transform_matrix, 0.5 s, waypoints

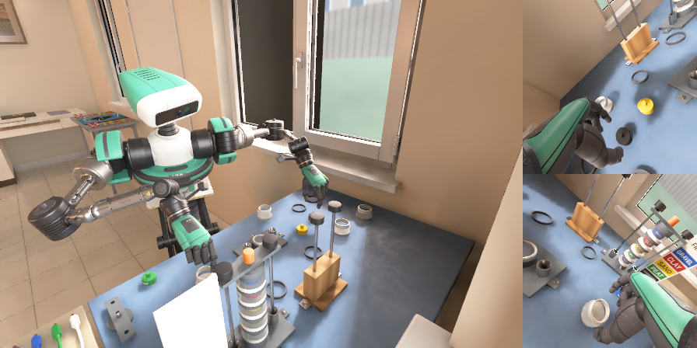R 556 10 78, 1 0 -100, 91 41 0, 46, tips 15 4 125, 16 88 126, 6 44 74, -10 40 65, -21 39 59. L 415 448 75, 0 -1 -100, -98 -20 0, 32, tips 15 -14 124, 16 -78 125, 6 -44 74, -10 -40 66, -21 -39 60. Base. Camera 1145 -37 583, -85 33 -41, 38 92 -5
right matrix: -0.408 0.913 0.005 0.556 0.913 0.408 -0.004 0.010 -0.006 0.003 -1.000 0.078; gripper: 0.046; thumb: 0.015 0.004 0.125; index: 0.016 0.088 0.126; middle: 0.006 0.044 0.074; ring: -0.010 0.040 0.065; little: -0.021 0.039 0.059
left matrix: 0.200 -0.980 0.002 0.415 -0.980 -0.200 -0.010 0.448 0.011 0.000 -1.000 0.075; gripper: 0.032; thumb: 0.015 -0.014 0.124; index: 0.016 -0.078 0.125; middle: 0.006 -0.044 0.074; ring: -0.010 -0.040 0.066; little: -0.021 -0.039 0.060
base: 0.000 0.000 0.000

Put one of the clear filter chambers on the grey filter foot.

right matrix: -0.408 0.913 0.007 0.556 0.913 0.408 -0.003 0.010 -0.005 0.005 -1.000 0.071; gripper: 0.049; thumb: 0.015 0.003 0.124; index: 0.016 0.090 0.125; middle: 0.006 0.043 0.075; ring: -0.010 0.041 0.066; little: -0.021 0.039 0.060
left matrix: 0.205 -0.979 0.005 0.414 -0.979 -0.205 -0.006 0.449 0.007 -0.004 -1.000 0.067; gripper: 0.014; thumb: 0.015 -0.027 0.124; index: 0.015 -0.066 0.125
